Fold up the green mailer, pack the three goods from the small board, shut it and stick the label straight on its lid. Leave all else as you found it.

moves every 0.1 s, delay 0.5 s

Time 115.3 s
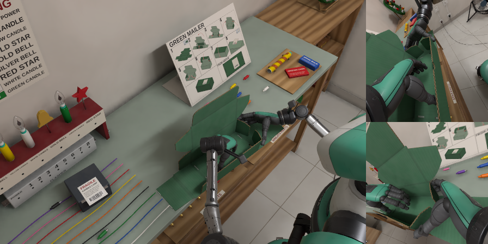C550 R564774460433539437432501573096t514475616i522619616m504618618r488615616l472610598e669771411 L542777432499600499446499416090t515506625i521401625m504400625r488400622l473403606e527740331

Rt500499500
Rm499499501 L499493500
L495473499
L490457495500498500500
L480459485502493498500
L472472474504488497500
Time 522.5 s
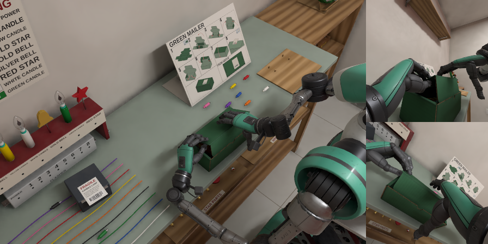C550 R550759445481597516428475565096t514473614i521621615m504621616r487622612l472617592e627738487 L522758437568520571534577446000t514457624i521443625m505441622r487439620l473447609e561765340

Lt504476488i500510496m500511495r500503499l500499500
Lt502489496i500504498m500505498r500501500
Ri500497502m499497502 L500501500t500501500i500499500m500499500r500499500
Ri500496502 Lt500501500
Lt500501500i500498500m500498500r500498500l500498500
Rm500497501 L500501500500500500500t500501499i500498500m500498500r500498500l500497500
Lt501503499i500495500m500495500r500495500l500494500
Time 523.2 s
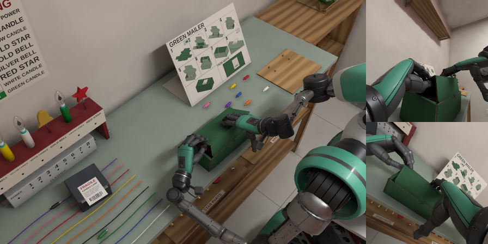C550 R553761444484598514427479565096t514473614i521622614m504623615r487622612l472618592e629739488 L522758437568520571534577446000t514457624i521443625m504441622r487439620l473447608e561765340

Rm500497501 Lt501514499i500489500m500487502r500492501l498487501
Lt501519499i500488500m500483502r500486501l500488501
Rm499497501 Lt501519499i500492500m500488502r500490501l500490501
Lt501514499m500496501r500495501l500492500
Lt500502500m500502501r500501501
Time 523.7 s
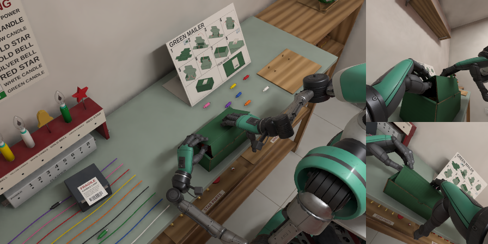C550 R553761444484598514427479565096t514473614i521621614m504622616r487622612l472618592e629739488 L522758436568520571534576445008t514462625i521440625m505438622r487436620l473444608e561765340

Ri499497502 Lt500496501m500504500r500503500
Lt500494501m500504500r500504500
Lt500494501m500504500
Lt500495500r500502500
hold
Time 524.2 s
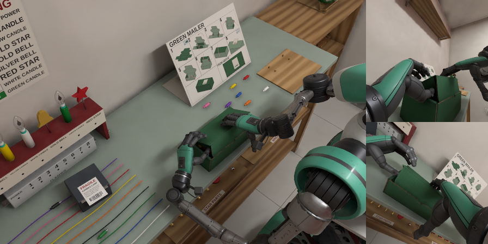C550 R553761444484598514427479565096t514473614i521621614m504621616r487622612l472618592e629739488 L522758437568520571535576445042t515483623i521429625m504422625r487423621l473430610e561765340

Ri500497501 Lt500496500
Rm500498502
hold
Ri501497501 L500499500
hold
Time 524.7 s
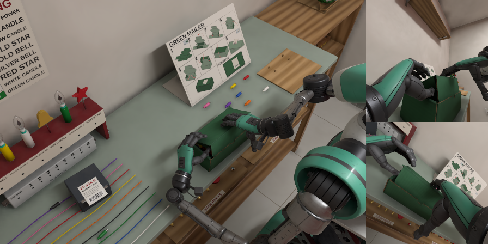C550 R553761444484598514427479565096t514473614i521621615m504621616r487622612l472618592e629739488 L522758436568520571535576445035t515479625i521429625m505428625r487428622l472426609e561765340

R500501500 L499499500
Rm500497501 L496499497t500499499
L493499493
Rm500497500 L491499490
L489499489t500502500
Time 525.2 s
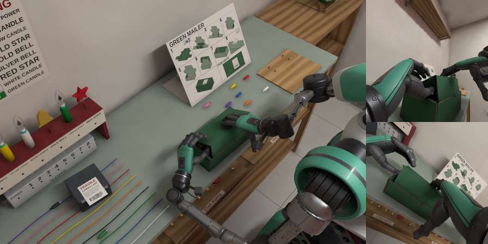C550 R553761444484598514427479565096t514473614i521620614m504622616r487622612l472618592e629739488 L522758436568520571535576445033t515477625i521429625m505429625r487428622l472426609e561765340

L484497485
Ri500498502 L480493480
Rm500498501 L479490477498497501500e497496494
L481489477496493502500e503497488
Ri500498501m500499501 L486491481493488503500
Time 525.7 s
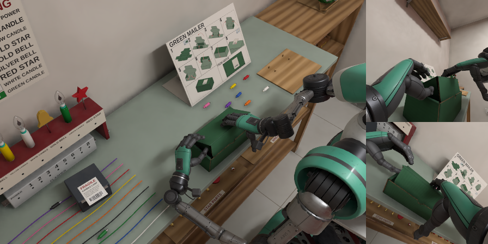C550 R553761444484598514427479565096t514473614i521620614m504621616r487622612l472618592e629739488 L519758434568520571535576446032t515476624i521429625m505429625r487428622l472426609e559764339

L491493485491485504500
L494495487490483504500
Ri500499501 L495495488490483504500
L495495489490483504500
L495495489491483504500
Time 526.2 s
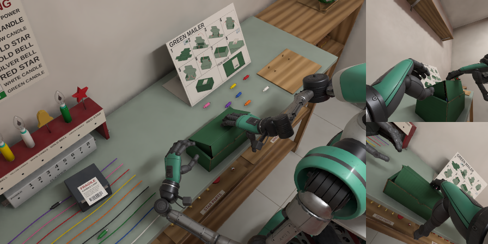C550 R553761444484598514427479565096t514473614i521620615m504621616r487622612l472618592e629739488 L510755425564522573536575445034t515477624i521429625m505429625r487428622l472426609e558762337

Ri499498501 L495495489491482504500
L495495489490482505500
L495495489490483505500e513481472
Ri500498500m501499500 L495495490490483504500e510477472
L495496490490483504500e508472472
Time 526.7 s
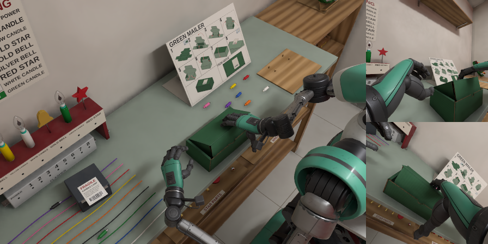C550 R553761444484598514427479565096t514473614i521621615m504621616r487622612l472618592e629739488 L505752418537541583548568445034t515477624i521429625m505429625r487428622l472426609e568758320

L495495490490483504500e503461469
L496496491492486504500e497456472
L497497494494489503500e493458478
L498497496495492502500
Rm500498501 L500497498496494502500e500488494
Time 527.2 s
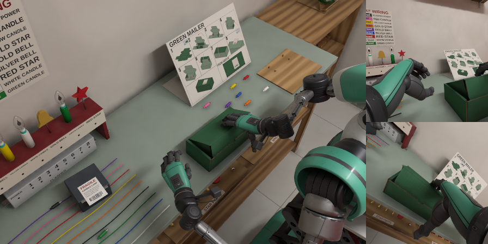C550 R553761444484598514427479565096t514473614i521621615m504621616r487622612l472618592e629739488 L501751412508558581559563450034t515477624i521429625m505429625r487428622l472426609e574748306

L499498498497494502500e511518504
Ri500498502
L499500499499498500500
hold
Ri500498501
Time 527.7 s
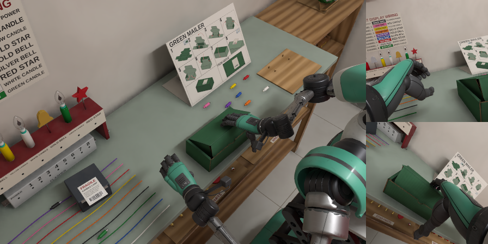C550 R553761444484598514427479565096t514473614i521621614m504622615r487622612l472618592e629739488 L499749408489567574565561455034t515477624i521429625m505429625r487428622l472426609e572731297

hold
hold
hold
Rm500499501
hold
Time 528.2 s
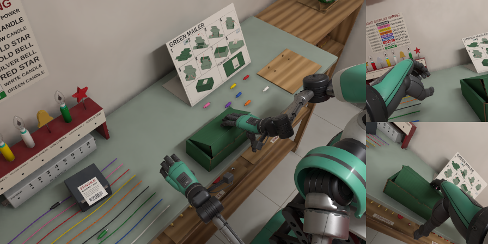C550 R553761444484598514427479565096t514473614i521621615m504621616r487622612l472618592e629739488 L498749408484568571567561457034t515477624i521429625m505429625r487428622l472426609e575736298

R501503498
R504507496
R505511495
R506512495m500498501
R505512495
R505512496
R504512496m500497501e502502499
R504513496
R503512497
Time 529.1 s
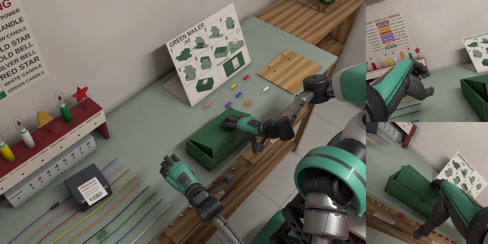C550 R554763443484598514427479565096t514473614i521621615m504622616r487622612l472618592e630741487 L498749408484568571567561457034t515477624i521429625m505429625r487428622l472426609e575736298

R502512498m500496501
R501510499
R501509500
R500508501
R500507501m500493503
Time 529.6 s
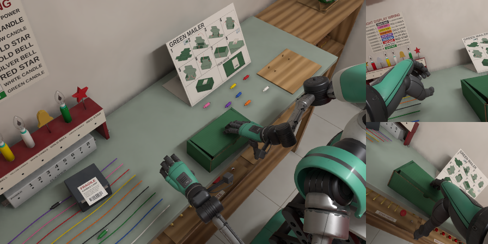C550 R556769441484598514427479565096t514473614i521620615m504623616r487622612l472618592e631743487 L498749408484568571567561457034t515477624i521429625m505429625r487428622l472426609e575736298

Ri500498501
Rm500492504
R500506501
Rm500491505
Rm501490505
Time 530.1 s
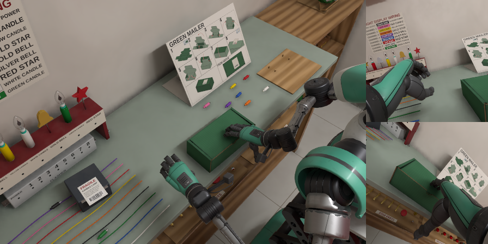C550 R556771440482597515428477565096t514473614i521621614m504624614r487622612l472618592e632744486 L499749408484568571567561457034t515477624i521429625m505429625r487428622l472426609e575736298

Ri500497501
Rm501489505
Lt500501501i500498501m500501500
Rm501488506 Lt500509502i499490502m500508496r500506498l501501500
Ri500498502 Lt500520502i497478502m501524477r501519487l503514496
Rm501487506 Lt500528499i495471498m501525462r502530467l507531480
Lt500527497i495476496m503517460r503526453l506532462
Rm501486505 Lr502512460l506519457
